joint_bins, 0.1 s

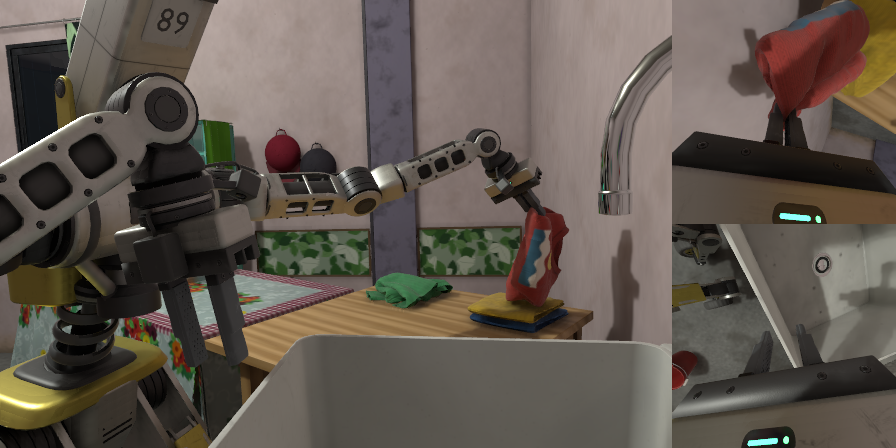R joints 69 58 -42 126 -87 112 -27, 361 -227 236, 14 10 -98, 99 1 15, 34. L joints 81 54 -37 37 42 -71 50, 574 681 256, 51 40 -76, -86 30 -41, 5. Torso joints 307. Base. Camera 654 -608 400, -40 91 -12, 91 40 -5

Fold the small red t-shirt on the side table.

128 128 128 128 128 128 128 78 132 127 127 125 126 126 126 4 128 128 128 128
